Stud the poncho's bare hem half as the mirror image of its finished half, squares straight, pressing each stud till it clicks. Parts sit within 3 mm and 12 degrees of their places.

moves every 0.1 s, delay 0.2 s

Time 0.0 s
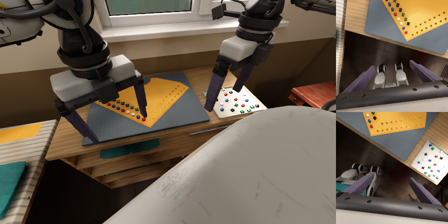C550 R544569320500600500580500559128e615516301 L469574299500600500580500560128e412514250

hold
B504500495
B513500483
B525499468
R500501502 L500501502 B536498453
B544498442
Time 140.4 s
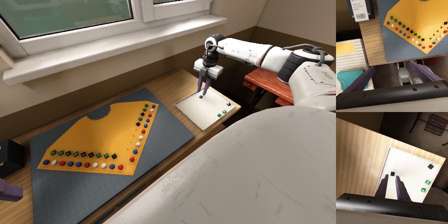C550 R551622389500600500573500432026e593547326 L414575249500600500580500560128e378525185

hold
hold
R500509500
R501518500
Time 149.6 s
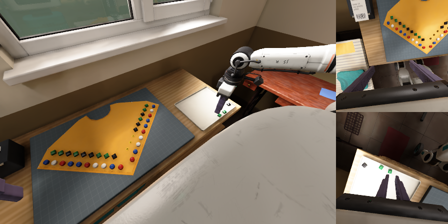C550 R566621354500600500437500423022e617531304 L414575249500600500580500560128e378525185

hold
hold
R500509500500501500500
R500518500
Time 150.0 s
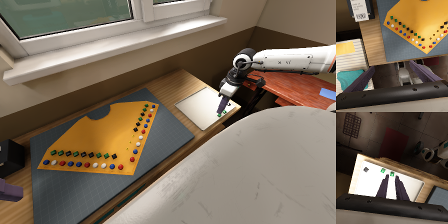C550 R568622354500600500433500426022e617531303 L414575249500600500580500560128e378525186

R499518500
R499513500
R500508500
hold
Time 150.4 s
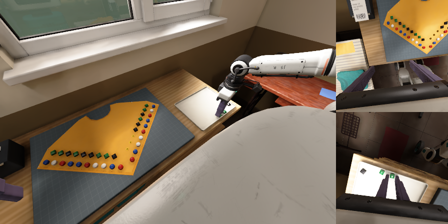C550 R568629354500600500432500426022e616532304 L414575249500600500580500560128e378525185

R500501500
R500500500500500500478
hold
hold
hold
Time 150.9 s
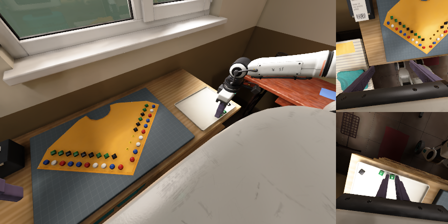C550 R568630354500600500432500426022e616533305 L414575249500600500580500560128e378525186

hold
hold
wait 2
R500492500
R499484500
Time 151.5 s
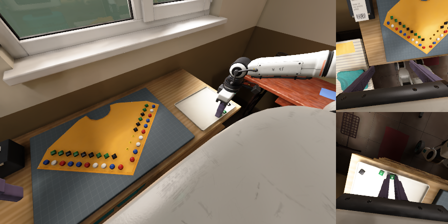C550 R568630354500600500432500426015e616533305 L414575249500600500580500560128e378525186

R493478498500496500500
R485476494500491500500
R472477491500486500500
R461480488500483500500
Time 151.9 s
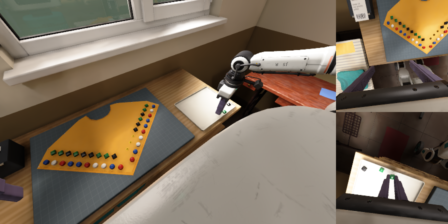C550 R566623354500600500436500424015e617531304 L414575249500600500580500560128e378525186

R454487486499482500500
R450494484499483500500
R447498484500483500500
R447500483500482500500e468521530
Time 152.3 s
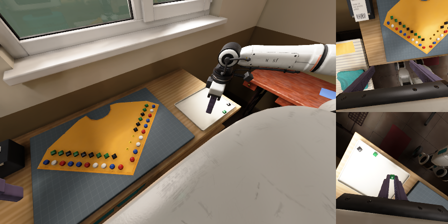C550 R546615348500600500460500409015e611538312 L414575249500600500580500560128e378525186

R448500483500482500500
R448499484500482501500
R448501483500482501500
R448501484500483501500
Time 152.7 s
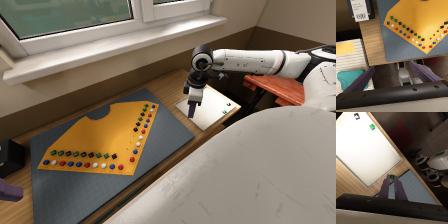C550 R525615341501600500483500402015e600545322 L414575249500600500580500560128e378525186

R448500484500483500500
R448500484500482500500
R448500483500482501500
R448500483500482501500e448505509
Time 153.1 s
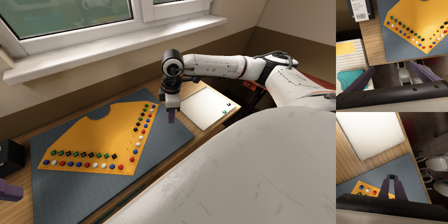C550 R502615335501600500510500400015e580553332 L414575249500600500580500560128e378525186

R449500483500482500500
R449500484500483500500
R453502486500483501500
R460503488500483501500
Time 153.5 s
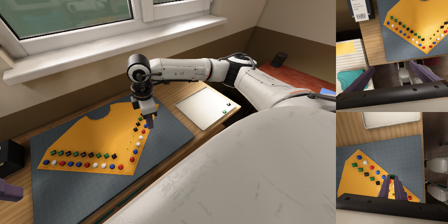C550 R477615327501600500539499408015e550556336 L414575249500600500580500560128e378525186

R471503491500485501500
R482503494500489501500
R491501497
hold
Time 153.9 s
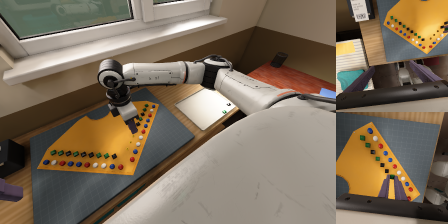C550 R464616323501600500557499418015e538557335 L414575249500600500580500560128e378525186

R500500500
hold
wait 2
R498512498500499500500
R496522496
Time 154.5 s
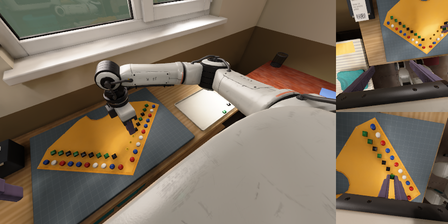C550 R463617322500600500559500419015e536557335 L414575249500600500580500560128e378525186

R496521497
R499514499
R500511500
R501510500
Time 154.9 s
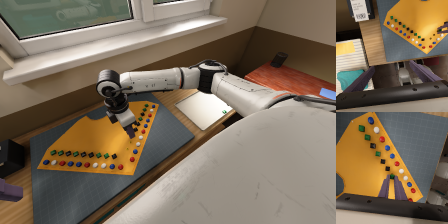C550 R461624321500600500560500420015e535560333 L414575249500600500580500560128e378525186

R500511499
R500514499
R500515499
hold
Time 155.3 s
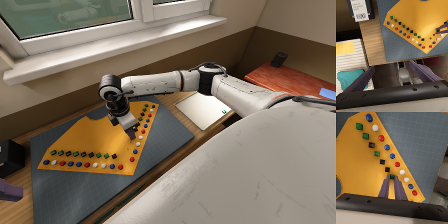C550 R461626322500600500560500420015e535561333 L414575249500600500580500560128e378525186

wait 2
R500510499
R500506499
R500503500
R500501500500500500510
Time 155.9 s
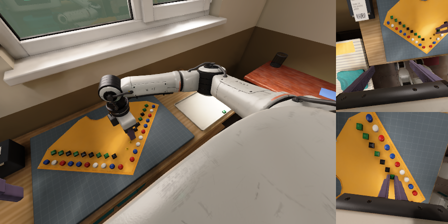C550 R461626322500600501560500420015e535561334 L414575249500600500580500560128e378525186

R499500500500500500507
hold
hold
hold
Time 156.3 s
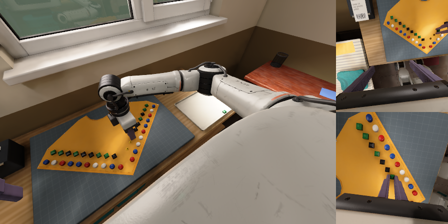C550 R462626322501600500560500420015e535561333 L414575249500600500580500560128e378525186

hold
hold
hold
R501499500
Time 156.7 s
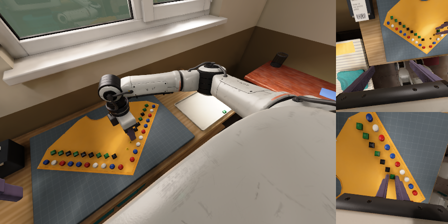C550 R461626322500600500560500420022e535561333 L414575249500600500580500560128e378525186

R501492500
R501484500500500500506
R507484503500504500500
R515487506500510500500
R528489510500515500500
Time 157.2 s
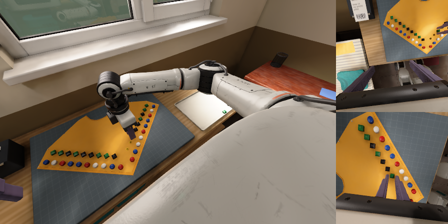C550 R462623321500600500560500420022e535559334 L414575249500600500580500560128e378525186

R538491513500517500500
R546495516500518500500
R550498517499519500500
R551500517499519500500
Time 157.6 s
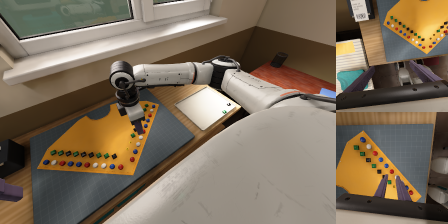C550 R475617326500600501539501408028e552557336 L414575249500600500580500560128e378525185

R551500518500519499500
R551500518500519499500
R551500518500518499500
R551500518500518499500
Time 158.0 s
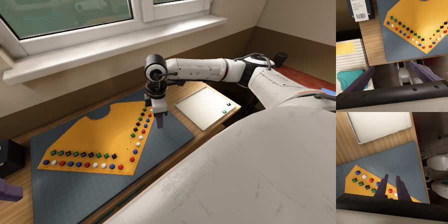C550 R495617333500600500515500401028e570555334 L414575249500600500580500560128e378525185

R551501518500519499500
R551500518500519500500
R552500517499519500500
R551500518500518500500
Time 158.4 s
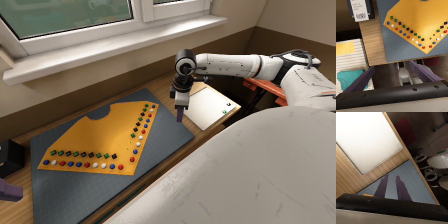C550 R521617341500600500482500402028e596547324 L414575249500600500580500560128e378525185

R551501518500518499500
R551501518500519499500
R551501518500519500500
R551503518500518500500
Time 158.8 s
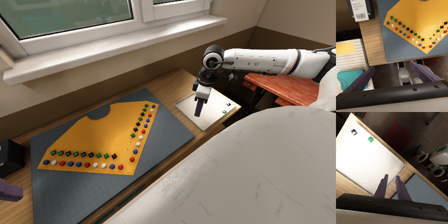C550 R543617349500600500455500410028e610538313 L414575249500600500580500560128e378525185

R550505518500518500500
R546507516500519499500
R540509514500518499500
R529510510500515500500
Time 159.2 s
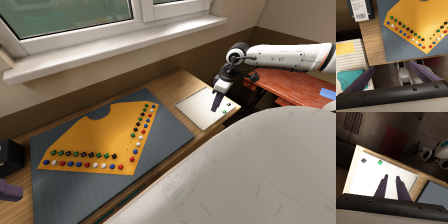C550 R563618356499600500435499424028e616533305 L414575249500600500580500560128e378525186

R518508506501511500500e503501496
R509504503501506499500
hold
hold
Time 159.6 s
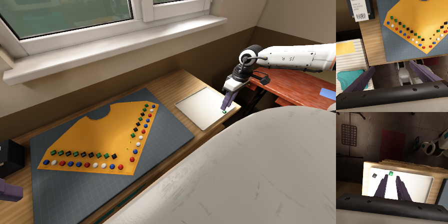C550 R576622360500600499419499441028e618531302 L414575249500600500580500560128e378525185

hold
R500510500500500500497
R500519500500500500497
R500518500
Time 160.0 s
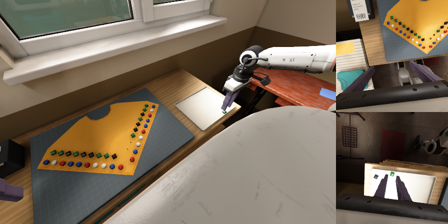C550 R577622360500600500418500443028e618531302 L414575249500600500580500560128e378525186

R499513500500500500497
R500508499
R500504500
hold
